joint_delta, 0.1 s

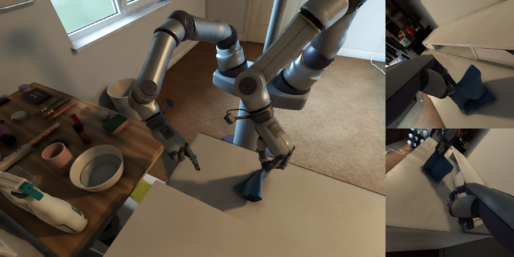R joints -5 61 57 29 52 -88, 640 -70 801, 4 14 -99, 25 96 14, 0, tips 36 86 104, 29 124 133, 5 28 83, -11 25 77. L joints -21 44 110 -72 65 143, 556 195 860, 3 7 -100, -37 -93 -8, 0, tips 17 -41 138, 23 -57 138, 5 -56 139, -12 -53 134. Camera 924 191 1358, -56 -40 -73, -54 84 -5

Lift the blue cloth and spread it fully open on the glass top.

Rt500500501i500500500m500500500r500500500 L500497508492494499500t504467485i498519491m500512494r500500500
